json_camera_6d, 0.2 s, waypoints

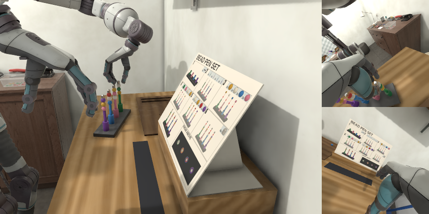R -224 -2 535, 0 93 36, 100 0 -1, 119, tips 21 -14 152, 30 130 154, 6 130 155. L -202 -130 1157, 1 93 38, 100 -2 2, 23, tips 21 -37 153, 34 -80 154, 9 -80 154. Base. Camera 482, -1 -93 -37
{"right": {"position": [-0.224, -0.002, 0.535], "rotation": [0.013, -0.365, 0.931, 1.000, 0.001, -0.013], "gripper": 0.119, "thumb": [0.021, -0.014, 0.152], "index": [0.030, 0.130, 0.154], "middle": [0.006, 0.130, 0.155]}, "left": {"position": [-0.202, -0.130, 1.157], "rotation": [-0.026, -0.379, 0.925, 1.000, -0.017, 0.021], "gripper": 0.023, "thumb": [0.021, -0.037, 0.153], "index": [0.034, -0.080, 0.154], "middle": [0.009, -0.080, 0.154]}, "base": [0.000, 0.000, 0.000]}

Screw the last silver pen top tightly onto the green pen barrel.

{"right": {"position": [-0.225, -0.002, 0.535], "rotation": [0.013, -0.364, 0.931, 1.000, 0.001, -0.013], "gripper": 0.119, "thumb": [0.021, -0.014, 0.152], "index": [0.030, 0.130, 0.154], "middle": [0.006, 0.130, 0.155]}, "left": {"position": [-0.203, -0.131, 1.159], "rotation": [-0.460, -0.325, 0.826, 0.888, -0.176, 0.426], "gripper": 0.022, "thumb": [0.021, -0.037, 0.153], "index": [0.034, -0.079, 0.154], "middle": [0.009, -0.080, 0.154]}, "base": [0.000, 0.000, 0.000]}
